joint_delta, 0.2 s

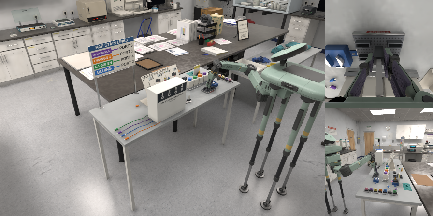R joints 38 101 -73 105 93 -97 64, 733 130 954, 24 3 -97, -6 100 1, 22. Torso joints 600. Base. Camera -598 1728 2023, 66 -50 -55, -61 -79 -1

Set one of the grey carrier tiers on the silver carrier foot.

R500500499500499500506514 B500500500
